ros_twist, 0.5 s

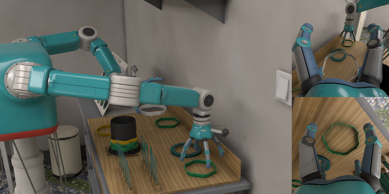R 582 -414 889, 1 0 -100, -98 19 0, 126, tips 0 -72 123, 72 0 123, 0 72 124, -72 0 123. L 515 -92 1038, 39 -91 -14, -62 -37 70, 126, tips 0 79 119, 80 0 118, 0 -85 115, -86 0 115. Base. Camera -2 -1533 1492, 31 91 -29, 94 -34 -4

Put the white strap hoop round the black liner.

right_twist: {linear: {x: 0.000, y: 0.001, z: 0.000}, angular: {x: 0.00, y: 0.00, z: 0.00}}
right_gripper: {position: 0.126}
right_thumb: {thumb_x: 0.000, thumb_y: 0.000, thumb_z: 0.000}
right_index: {index_x: 0.000, index_y: 0.000, index_z: 0.000}
right_middle: {middle_x: 0.000, middle_y: 0.000, middle_z: 0.000}
right_ring: {ring_x: 0.000, ring_y: 0.000, ring_z: 0.000}
left_twist: {linear: {x: -0.210, y: -0.039, z: 0.023}, angular: {x: 0.01, y: 0.01, z: -0.19}}
left_gripper: {position: 0.126}
left_thumb: {thumb_x: 0.000, thumb_y: 0.000, thumb_z: 0.000}
left_index: {index_x: 0.000, index_y: 0.000, index_z: 0.000}
left_middle: {middle_x: 0.000, middle_y: 0.000, middle_z: 0.000}
left_ring: {ring_x: 0.000, ring_y: 0.000, ring_z: 0.000}
cmd_vel: {linear: {x: 0.000, y: 0.000}, angular: {z: 0.000}}
